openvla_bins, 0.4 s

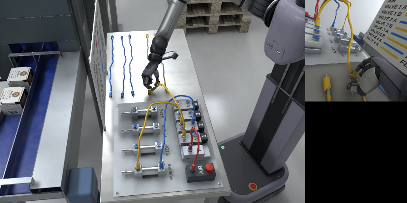R 3 -61 1252, 17 90 40, -71 40 -58, 9, tips 14 24 90, 15 55 91, 5 36 62, -8 34 55. Base. Camera 893, -1 -69 -73

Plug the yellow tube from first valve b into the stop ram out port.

129 131 130 128 128 128 34 127 129 128 128 128 128 128 128 128 128 128 128 128 128 128
